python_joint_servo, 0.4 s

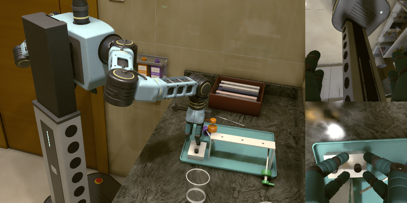R joints 84 137 -99 130 -94 77 144, 183 -500 881, 1 2 -100, 86 50 2, 22, tips 19 -19 131, 19 20 131, -19 19 131, -19 -19 131. L joints -40 40 9 137 -112 106 -32, 155 228 791, -41 -39 -83, 54 -83 12, 112, tips 19 66 131, 19 -66 131, -19 -66 131, -19 66 131. Torso joints 670. Base. Camera -650 -1152 1644, 59 63 -51, 73 -68 1
right.servo_j([1.469, 2.387, -1.731, 2.277, -1.647, 1.339, 2.506])
right.gripper.move(0.022)
right.move_thumb(0.019, -0.019, 0.131)
right.move_index(0.019, 0.020, 0.131)
right.move_middle(-0.019, 0.019, 0.131)
right.move_ring(-0.019, -0.019, 0.131)
left.servo_j([-0.705, 0.690, 0.164, 2.390, -1.952, 1.843, -0.551])
left.gripper.move(0.112)
left.move_thumb(0.019, 0.066, 0.131)
left.move_index(0.019, -0.066, 0.131)
left.move_middle(-0.019, -0.066, 0.131)
left.move_ring(-0.019, 0.066, 0.131)
torso.move(0.670)
base.move(0.000, 0.000, 0.000)

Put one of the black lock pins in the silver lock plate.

right.servo_j([1.469, 2.380, -1.732, 2.277, -1.650, 1.338, 2.513])
right.move_index(0.019, 0.019, 0.131)
right.move_middle(-0.019, 0.020, 0.131)
